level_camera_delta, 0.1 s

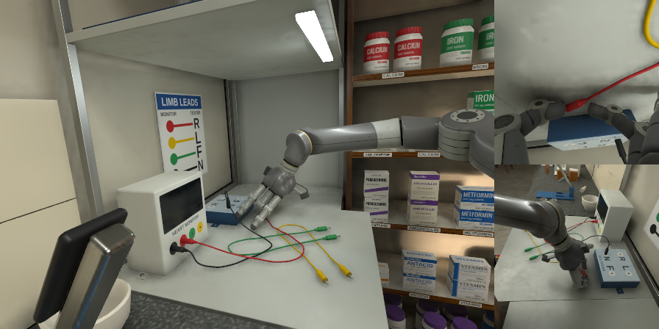R 32 343 875, -48 86 16, -48 -11 -87, 32, tips 0 -29 157, 30 125 157, 0 27 160, -30 125 157. Base. Camera 352, -1 19 98, 100 6 0

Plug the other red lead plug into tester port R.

R500502499500500500493t500506501i500500500m500495500r500499500 B500500500
